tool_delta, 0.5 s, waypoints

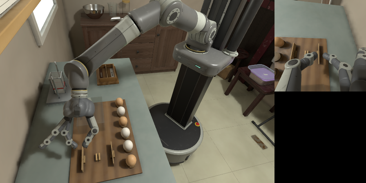R -180 573 319, 5 76 -64, -98 -7 -17, 15, tips 0 -20 175, 30 121 161, 0 18 178, -30 121 160. Base. Camera 676, 5 67 74, 100 -7 0

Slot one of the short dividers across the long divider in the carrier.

R463496545499500501501t500501500i500504496m500499500r500503497 B500500500
